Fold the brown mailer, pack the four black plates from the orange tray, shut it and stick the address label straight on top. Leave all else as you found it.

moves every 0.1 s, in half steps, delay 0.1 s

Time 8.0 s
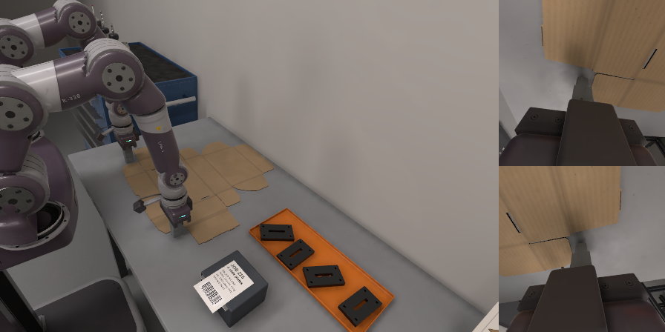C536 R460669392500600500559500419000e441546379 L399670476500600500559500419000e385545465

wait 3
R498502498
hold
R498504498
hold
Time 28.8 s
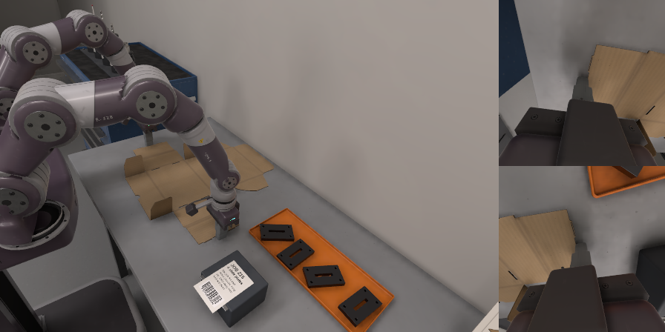C536 R493670393500600500559500419000e456555377 L409670507500600500559500419000e385554478

R492476508 L504476489
R490474508 L503474487
R490472508 L505472487
R488472511 L509472484
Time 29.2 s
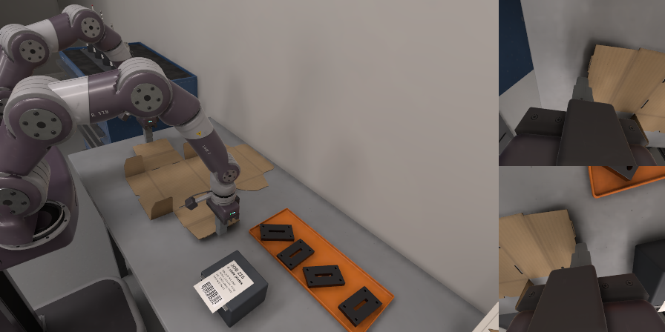C536 R492665394500600499559499419000e454552377 L410664506500600501559501419000e384550476

R487474513 L511474483
R488480511 L509478484
R498498498 L498496498
R508516482 L485516516
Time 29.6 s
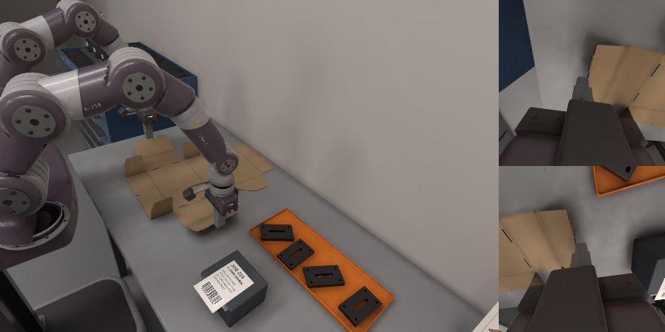C536 R491659395500600499559499419000e451548377 L411659504500600500559500419000e383546473

R513528477502502502500 L482528522
R512534481 L485534518
R506532490 L492532508
R500526498 L498526498
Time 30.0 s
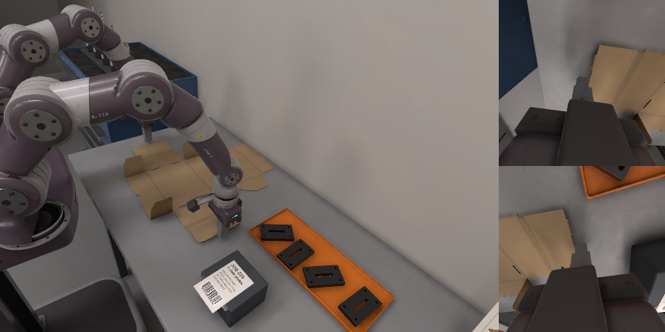C536 R494666391499600500558501419000e455552375 L408666508500600499559499419000e383550478

R493514506 L504514491
R490502510 L507502486
R490498510 L508496488
R492494508 L506496490
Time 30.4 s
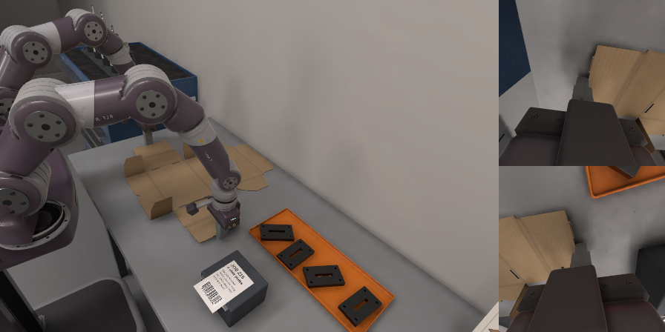C536 R493669393499600500558501419000e456555376 L409669507500600499559499419000e384553478

R492488508 L506488489
R490480508 L506478489
R490472510 L506474489
R488470511502500502500 L507472484
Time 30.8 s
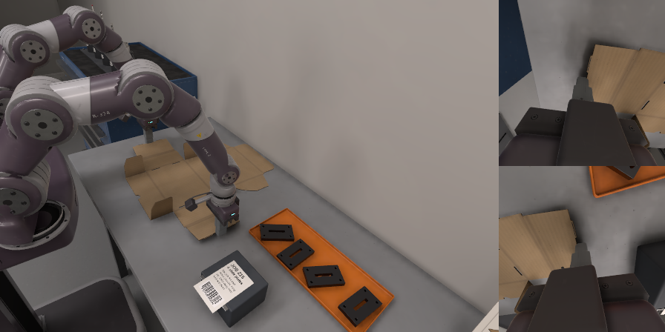C536 R492666394500600500559500419000e454553377 L410665506500600501558500419000e384551477

R487464515 L508466482
R484460518 L512458479
R479452525 L516450472
R475448528 L520448469
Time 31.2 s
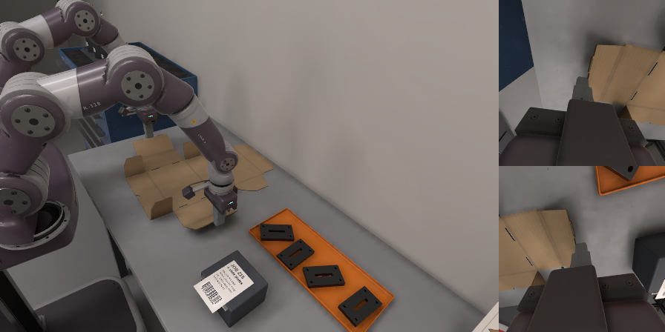C536 R490657397500600500559500419000e451547377 L412657503500600500558500419000e383545473

R474450532 L523450464
R473454535 L526454461
R468460540 L530460459
R465464547 L532464452
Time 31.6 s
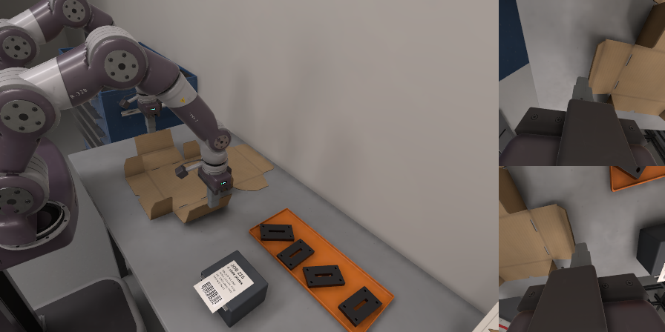C536 R485647404500600500559500419000e444540378 L417647495500600500559500419000e382538465

R461468554 L539468444
R454474559 L543474437
R454488559 L543488437
R457502557 L542502441
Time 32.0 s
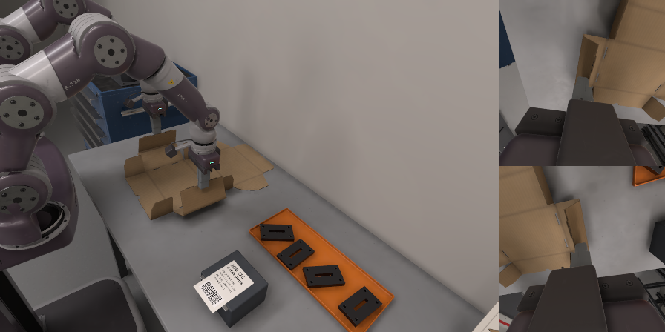C536 R476641417500600500559500419000e437536383 L426641483500600500559500419000e384534457

R459514554 L541514444
R467514544 L533514454498500498500
R492482508 L504482489
R519444473 L477444526
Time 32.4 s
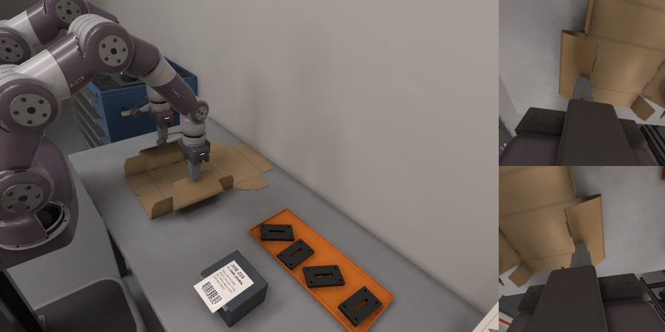C536 R468643427499600500559500419000e433538389 L434642473500600500559500419000e390536452

R521430465 L472430531
R514436472 L480436521
R509462486 L490462512
hold
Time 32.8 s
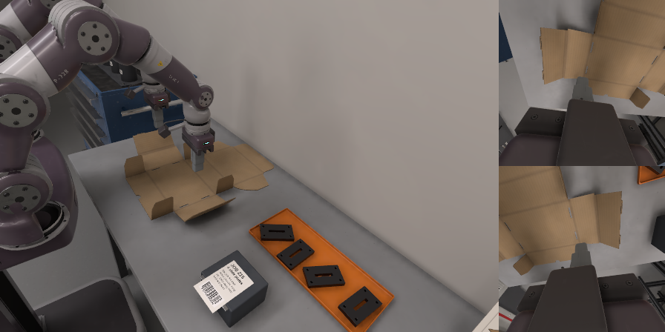C536 R472629421500600501559501419000e431532382 L429629478501600499559499419000e382530451

L498498502
L498498500
R495498497 L498498498500502500540
R486500491 L502500491500512500540
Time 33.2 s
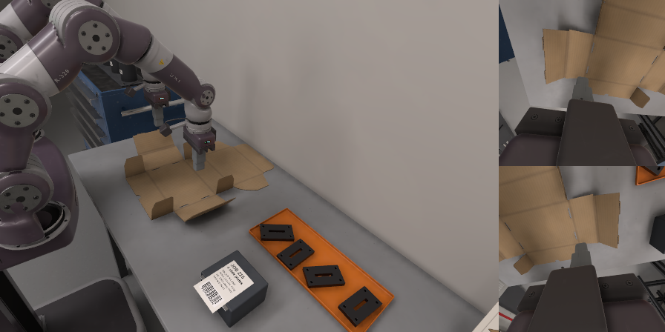C536 R473629421499600501559501419000e431531382 L429629479500600499559499419000e381529451

R474504483 L509502484500522500540
R462508478 L514506479500530500537
R453510474 L515508476502536500500
R449512472 L517506474502538500500
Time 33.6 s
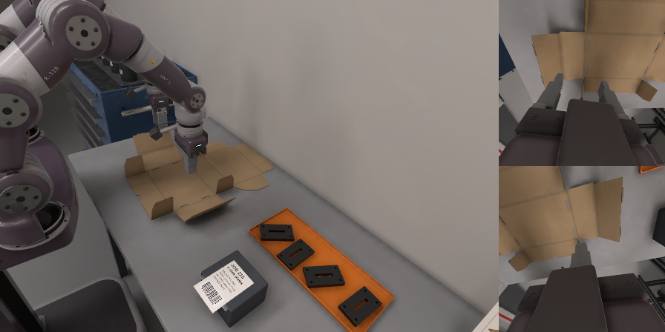C536 R466631417500600501559501419000e428530380 L432630475500600499542499409070e383530450

R448512470 L517506474500536500500
R448514470 L517508474500536498500
R448512470 L517508474500536498500
R446512469 L517506474500536500500
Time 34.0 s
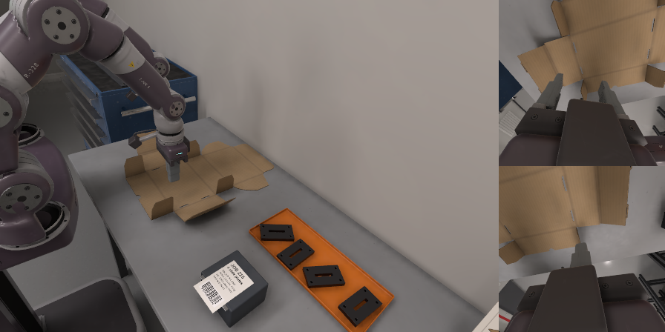C536 R455634411500600501559501419000e422527376 L436632470500600500515500401070e386531448

R446512469 L517506474500538500500
R446514471 L515506474500538498500
R448516470 L515508474500536498500
R451522474e489494498 L517508476500536500500
